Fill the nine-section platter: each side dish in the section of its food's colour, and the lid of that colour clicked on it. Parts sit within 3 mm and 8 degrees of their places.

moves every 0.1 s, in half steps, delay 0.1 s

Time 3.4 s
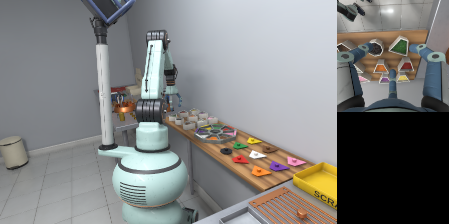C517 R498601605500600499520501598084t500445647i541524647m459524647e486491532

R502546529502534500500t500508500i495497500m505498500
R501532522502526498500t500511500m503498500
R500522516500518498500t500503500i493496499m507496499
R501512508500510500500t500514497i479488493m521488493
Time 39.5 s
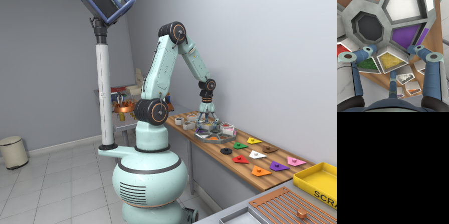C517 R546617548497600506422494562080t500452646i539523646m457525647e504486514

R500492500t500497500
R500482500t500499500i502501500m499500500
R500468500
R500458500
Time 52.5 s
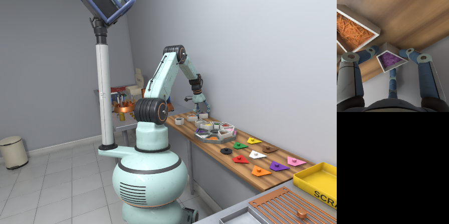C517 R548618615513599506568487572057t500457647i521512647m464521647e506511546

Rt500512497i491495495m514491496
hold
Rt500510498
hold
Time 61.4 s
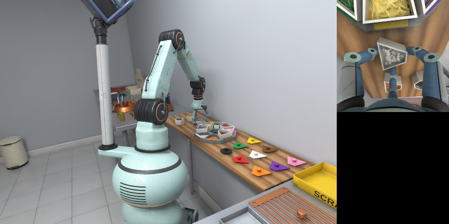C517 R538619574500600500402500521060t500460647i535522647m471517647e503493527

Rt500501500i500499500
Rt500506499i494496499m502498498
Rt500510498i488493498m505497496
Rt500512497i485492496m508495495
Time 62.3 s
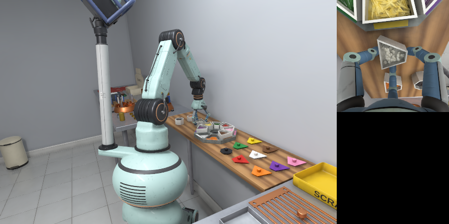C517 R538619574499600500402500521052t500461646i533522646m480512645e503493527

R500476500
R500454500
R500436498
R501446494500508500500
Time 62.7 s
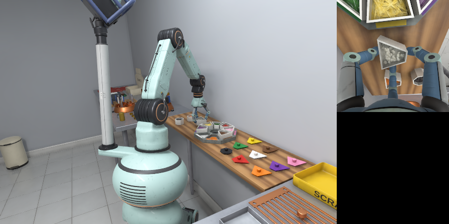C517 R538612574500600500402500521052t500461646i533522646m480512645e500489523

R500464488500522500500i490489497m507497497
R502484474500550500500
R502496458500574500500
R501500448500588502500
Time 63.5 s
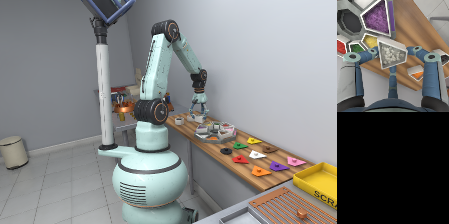C517 R539605557500600501463499593052t500461646i534521646m480512645e495482512

R502500444498598502500i490489496m506498498
R502500446498596500500
R500500443500596500500
R500498443500596500500
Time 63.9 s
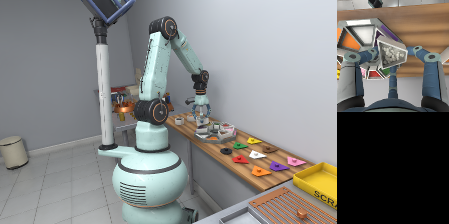C517 R539606546500600500526500596052t500461646i534521646m481512645e493480508

R502500444500596502500
R502500446500596502500m504497499
R502500444498598500500
R502498446498592500500
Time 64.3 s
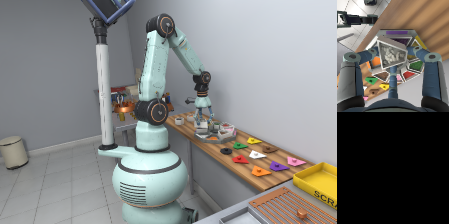C517 R539606534500600501584500554052t500461646i534521646m481513645e491478503

R501500450500584500500
R503500466500560500500
R501500480500536500500
R499506492498516500500
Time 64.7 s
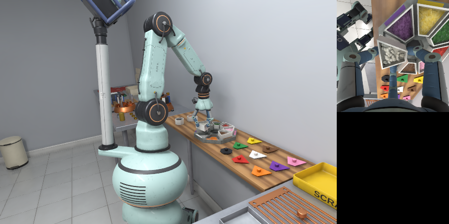C517 R539605524500600501600500493052t500461646i534521646m481512645e488477499

R500512498
R500510500
R500502500500500500500
hold
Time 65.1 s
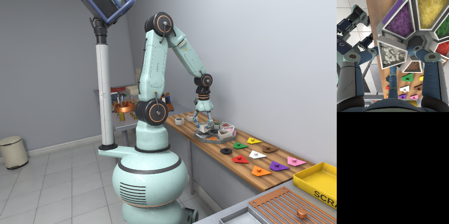C517 R539607523500600500599500489052t500461646i534521646m481512645e490477500

hold
R500504502500502500500
R499510504500504500500
R497516504
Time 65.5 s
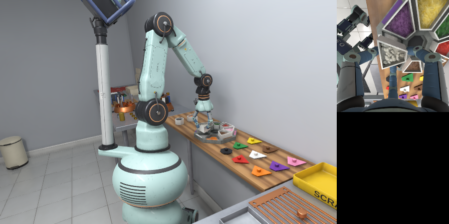C517 R539607523500600500599500488052t500461646i534521646m481512645e490477500

R498522502502502500500
R500526500
R500526500500500500500
R500524500
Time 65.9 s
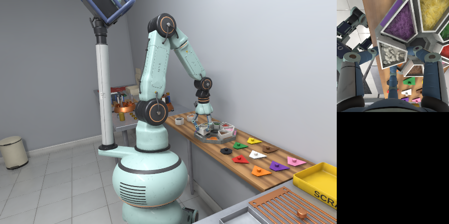C517 R539612523500600500599500487052t500461646i534521646m481512645e493479503

R500522500
R500518500m504496498
R500516502
hold
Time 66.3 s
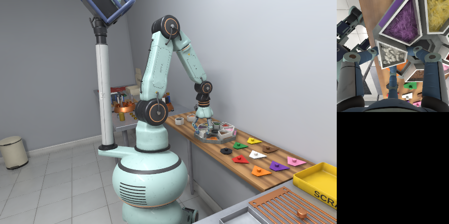C517 R539617523500600500599500487052t500461646i533521646m480512646e497480505

hold
hold
R500502500t500508498i493492498m503497499
Rt500503500i498497500m501499500
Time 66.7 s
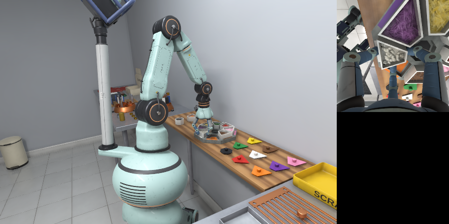C517 R539617523500600500599500487052t500461646i534521646m480512645e498481506

R500500500t500499500i501500500m499501500
Rt500497500i502501500m497502500
Rt500495500i504502500m495502500
Rt500493500i506503500m484508501
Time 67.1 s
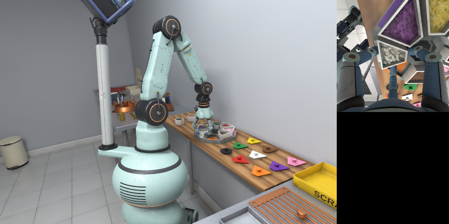C517 R539618523500600500599500487057t500459647i536522646m479514645e498481506

Rt500496500i505502500
Rt500501500i501499501m488506501
Rt500499500i501499500m491505500
hold
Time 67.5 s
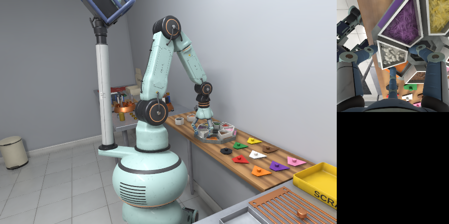C517 R539618523500600500599500487073t500454647i540524646m465520646e498481506

hold
hold
R500498500t500496500i503502500m496502500
R500490500
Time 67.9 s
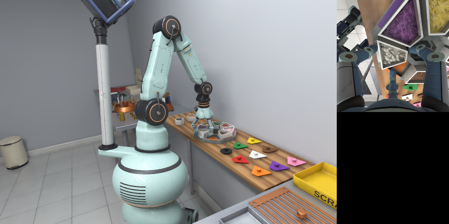C517 R539618523500600500599500487078t500453647i541523646m460524646e498481506

R500478500t500495500i505503500m495503500
R500466500t500485500i513508500m487508500
R500460502
R499470506
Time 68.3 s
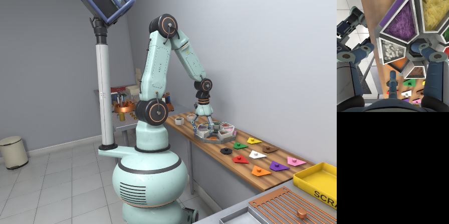C517 R539612523500600500599500487099t500442647i550529647m450529647e494479503

R499488518500498500500i504502500m496502500
R497498550500492500500
R494500582500486500500
R493502606500482500500
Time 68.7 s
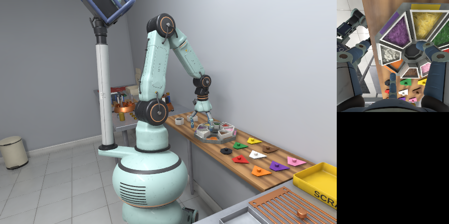C517 R538609531501600500600499491113t500436647i556532647m444532647e492478503

R492502616500482502500
R493502622502480502500
R493504624502480500500
R491504624502480500500
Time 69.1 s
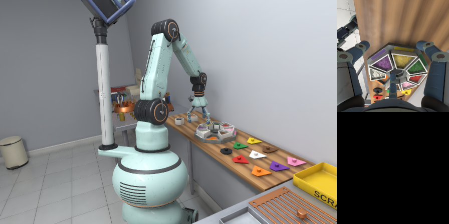C517 R537610560500600499600500507113t500436647i556532647m444533647e497484516

R491504624502480500500
R491504624502480500500
R491502620502480500500
R492502616502480500500
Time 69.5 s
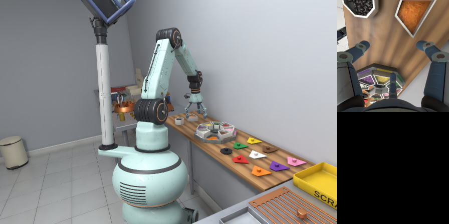C517 R535610587500600499598500522113t500436647i556532647m444533647e500493530

R493502604502482500500
R496502574502488500500
R498502540502494500500
R500500514
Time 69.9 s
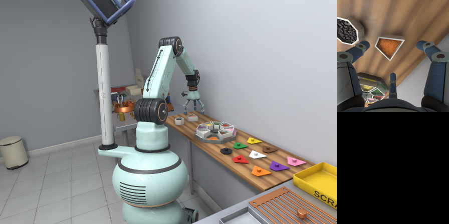C517 R534610603500600499595500531113t500436647i556532647m444533647e501500538

hold
R500500500502500500500
hold
hold
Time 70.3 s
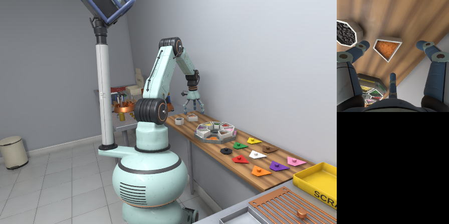C517 R534610604500600500595500532113t500436647i556532647m444533647e501501539

R502504498
R502512500
R502524500
R500532500t500502500i499500500
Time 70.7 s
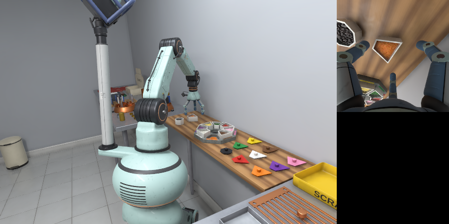C517 R534613604500600500595500532113t500436647i556532647m444533647e502502540

R500526500i498499500m502499500
R500516500
R500508500
hold
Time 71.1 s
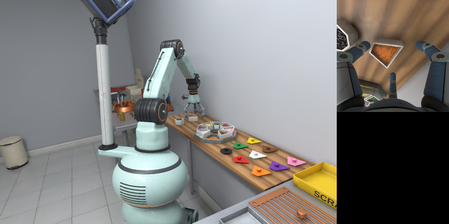C517 R535617604500600500595500532110t500437647i554532646m445532647e503504541

hold
Rt500510500i490494500m510494500
hold
Rt500503500i490494500m510494500
Rt500492500i490494500m510494500
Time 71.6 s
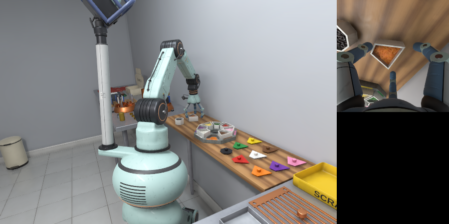C517 R535617604500600500595500532094t500445647i548528647m452528647e503504541

Ri490494500m510494500
Ri490494500m510494500
Ri490494500m510494500
Ri490494500m511494500
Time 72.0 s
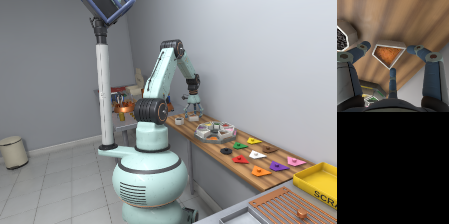C517 R535617604500600500595500532080t500437647i535520647m465520647e503504541

Ri490494500m511494500
Ri490494500m511494500
Ri489494500m511494500
Rt500508500i499499499m501499499
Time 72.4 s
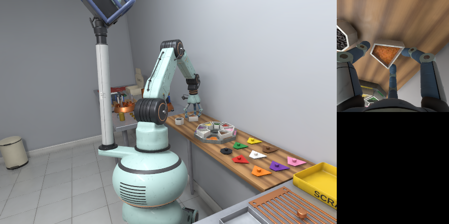C517 R535617604500600500595500532064t500437647i525514647m476514647e503504541

Rt500509500i500500499m500500499
Rt500508500i496498500m503498500
Rt500502500i497498500m503497500
hold
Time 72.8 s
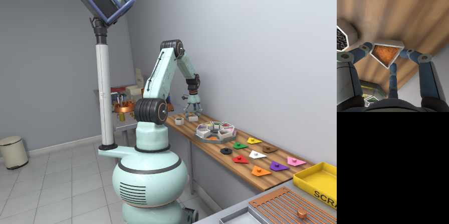C517 R535617604500600500595500532056t500442647i521513646m479513646e503504541

R500502500
hold
R500502500
hold
R500504500
hold
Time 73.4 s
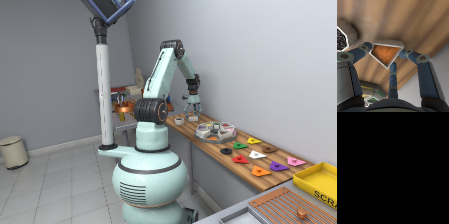C517 R535617604500600500595500532054t500441646i519513647m481512647e503504541

hold
hold
R500504500
hold
R500504500
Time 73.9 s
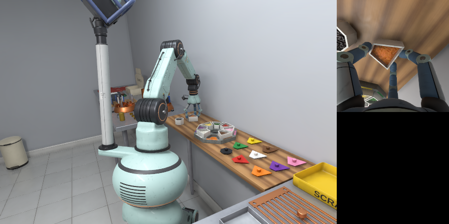C517 R535618604500600500595500532053t500441646i519512646m481512647e503504542

hold
R498504500
hold
R500504500
hold
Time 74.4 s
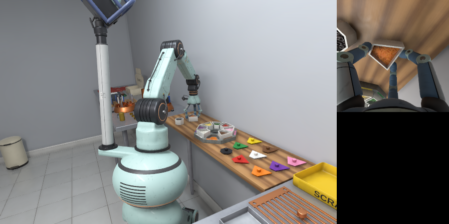C517 R534618604500600500595500532053t500441646i519512646m482512647e503504542

hold
R500502500
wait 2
R501496490500508500500t500507500i497495498m504495498
R504486472500518500500t500511500i493492496m508493496
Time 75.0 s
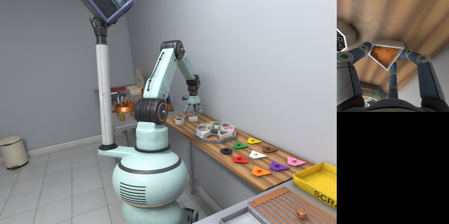C517 R534619603500600500595500531053t500441646i519512646m482512647e503505542

R508470441500540500500t500512500i491491495m510491495
R513456411500562500500t500512500i492492496m508492495
R515450391500576500500i494493497
R516452383500582500500m505492496
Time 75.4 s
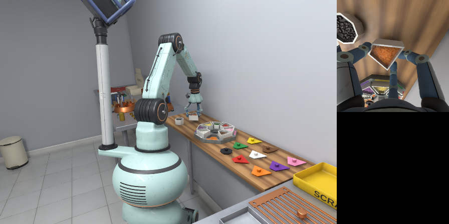C517 R536612589500600501600500496048t500441646i516510645m485511645e502496533

R517464379500584500500
R517476379498584502500i496493497m503492497
R517488377498586502500
R517496379498584502500
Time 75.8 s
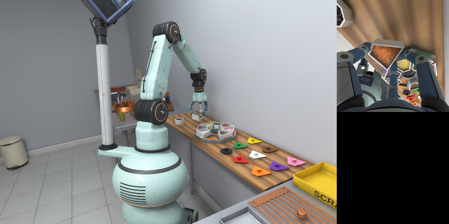C517 R540605562500600501578501437048t500441646i516510645m485511645e497485517

R517500381498582500500
R517500381498584500500
R517500377498586502500
R517500377498584502500i497493497m503491497
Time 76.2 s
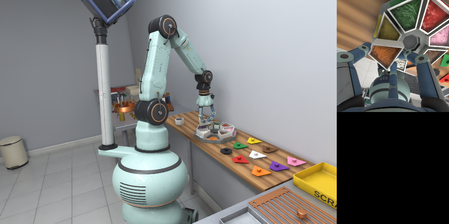C517 R543605533500600501516501401048t500441646i516510645m485511645e493479503

R516500387498576500500
R515500397498570500500
R510500431498548500500
R507502463498526500500i498492498m502491497
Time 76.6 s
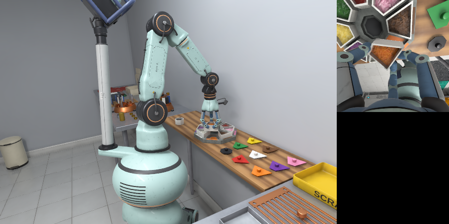C517 R546605513500600501470501404048t500441646i516510645m485510645e491477499

R504508486
R503512496498502500500
hold
R500502500
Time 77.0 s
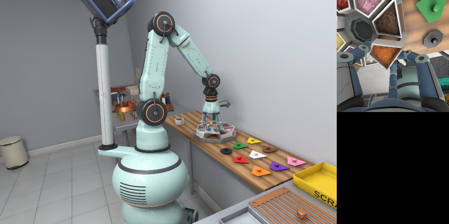C517 R546607510500600500463500407048t500441646i516510645m485510645e492477499

hold
hold
R500504502500502500500
R498508502
R498516502500502500500
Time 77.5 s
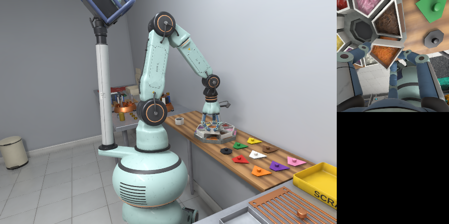C517 R546608510500600500463500407048t500441646i516510645m485510645e493478499

R500522500
R500524500
R500524500
R500524500
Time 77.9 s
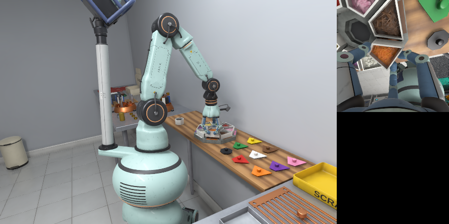C517 R546613510500600500462500408048t500441646i516510645m485510645e497479501

R500524500
R500518500
R498510500
R498504500
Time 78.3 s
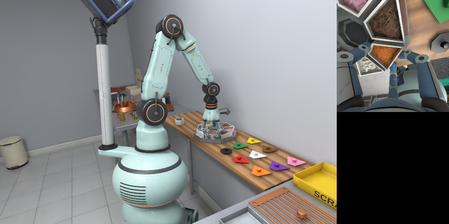C517 R546617510500600500462500408048t500441646i516510645m485510645e501481502

R500502500
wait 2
Rt500509500i498495499m502495499
Rt500503500i500498499m500498499
R500500500t500499500i501500500m499500500
Rt500497500i503501500m497501500
